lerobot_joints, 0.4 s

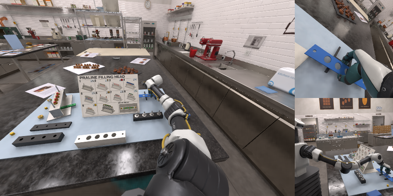R joints 28 62 58 40 -63 23, 423 -761 50, 1 0 -100, 67 -75 0, 39, tips 15 19 124, 24 73 125, 7 73 125, -10 41 57, -21 41 53. Torso joints 346. Base. Head -58 34. Camera 56 -83 563, 41 -70 -58, -85 -53 3
{"j1.pos": 27.5, "j2.pos": 61.9, "j3.pos": 58.5, "j4.pos": 40.0, "j5.pos": -63.2, "j6.pos": 22.9, "grip.pos": 41, "thumb_x.pos": 15.0, "thumb_y.pos": 19.0, "thumb_z.pos": 124.3, "index_x.pos": 23.5, "index_y.pos": 72.9, "index_z.pos": 125.2, "middle_x.pos": 6.9, "middle_y.pos": 73.0, "middle_z.pos": 125.4, "ring_x.pos": -9.6, "ring_y.pos": 40.9, "ring_z.pos": 57.5, "little_x.pos": -21.5, "little_y.pos": 40.6, "little_z.pos": 52.6, "t1.pos": 346.1, "forward.pos": 0.0, "left.pos": 0.0, "turn_left.pos": 0.0, "pan.pos": -58.2, "tilt.pos": 34.3}

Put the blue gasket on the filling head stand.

{"j1.pos": 36.4, "j2.pos": 65.6, "j3.pos": 62.7, "j4.pos": 39.6, "j5.pos": -75.2, "j6.pos": 21.7, "grip.pos": 25, "thumb_x.pos": 16.0, "thumb_y.pos": 35.6, "thumb_z.pos": 120.9, "index_x.pos": 22.6, "index_y.pos": 63.1, "index_z.pos": 123.4, "middle_x.pos": 6.5, "middle_y.pos": 64.2, "middle_z.pos": 123.1, "ring_x.pos": -10.6, "ring_y.pos": 41.9, "ring_z.pos": 56.5, "little_x.pos": -21.5, "little_y.pos": 41.6, "little_z.pos": 50.6, "t1.pos": 346.2, "forward.pos": 0.0, "left.pos": 0.0, "turn_left.pos": 0.0, "pan.pos": -58.2, "tilt.pos": 34.3}
